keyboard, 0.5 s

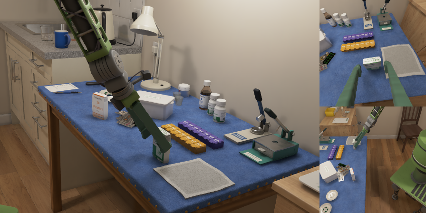R 18 517 1120, 48 82 32, 54 1 -84, 96. Camera 596, 2 34 94, 100 -6 0

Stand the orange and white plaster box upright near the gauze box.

> a76 r22 w48 k4 q3 j5
